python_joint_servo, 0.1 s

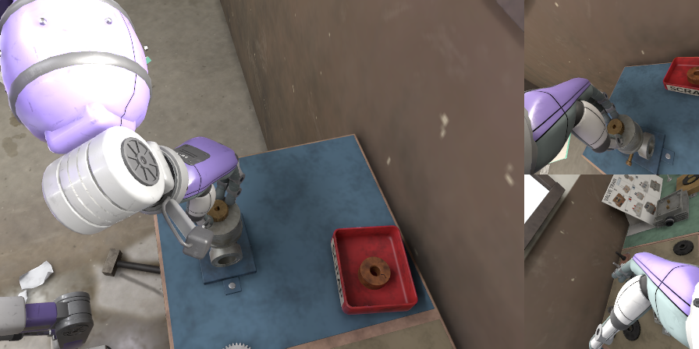R joints 88 107 -28 141 -117 67 -18, 467 -353 270, 88 37 -29, 26 -90 -36, 96, tips 15 -12 123, 21 106 124, 4 106 125, -13 107 122. L joints 153 8 -103 100 90 -102 131, 491 -13 133, 1 0 -100, -71 -70 0, 26, tips 14 -26 124, 24 -67 125, 6 -67 125, -10 -40 66. Torso joints 321. Camera 471 -281 611, 16 52 -84, 96 -28 1
right.servo_j([1.544, 1.865, -0.486, 2.455, -2.036, 1.162, -0.313])
right.gripper.move(0.096)
right.move_thumb(0.015, -0.012, 0.123)
right.move_index(0.021, 0.106, 0.124)
right.move_middle(0.004, 0.106, 0.125)
right.move_ring(-0.013, 0.107, 0.122)
left.servo_j([2.675, 0.139, -1.793, 1.752, 1.568, -1.783, 2.282])
left.gripper.move(0.026)
left.move_thumb(0.014, -0.026, 0.124)
left.move_index(0.024, -0.067, 0.125)
left.move_middle(0.006, -0.067, 0.125)
left.move_ring(-0.010, -0.040, 0.066)
torso.move(0.321)

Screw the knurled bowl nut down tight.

right.servo_j([1.545, 1.864, -0.482, 2.454, -2.032, 1.164, -0.316])
left.servo_j([2.676, 0.093, -1.809, 1.678, 1.629, -1.835, 2.362])
left.gripper.move(0.021)
left.move_thumb(0.015, -0.025, 0.124)
left.move_index(0.024, -0.062, 0.125)
left.move_middle(0.006, -0.062, 0.125)
left.move_ring(-0.010, -0.040, 0.065)
